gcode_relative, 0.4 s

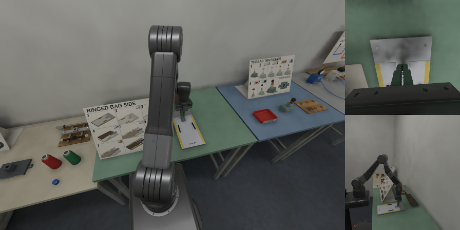R 508 -242 39, 0 0 -100, 3 -100 0, 4. Base. Head -14 47. Camera -90 -21 721, 66 -16 -73, -24 -97 0

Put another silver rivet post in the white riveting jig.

G91 G1 X0.4 Y0.6 Z-8.1 A0.0 B0.0 C0.0 S0.0
